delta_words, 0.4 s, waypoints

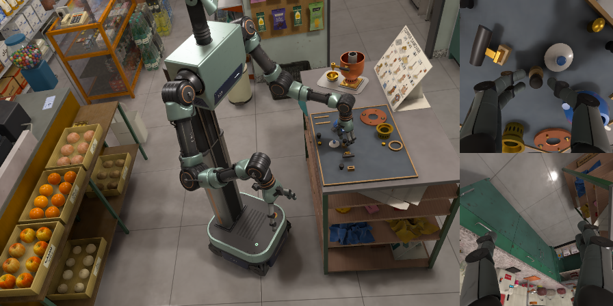R -19 1126 779, 25 96 -15, 52 0 86, 126, tips 0 -75 146, 12 74 147, -12 74 147. L 324 1353 1321, 0 100 0, -47 0 88, 35, tips 0 26 145, 12 -25 147, -12 -25 147. Base. Camera 2268, -14 70 70, 98 19 0

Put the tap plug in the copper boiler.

R right 0 tipaway 0t500500500i500500500m500500500 L right 0 close 10t500496500i500505500m500505500 B500500500
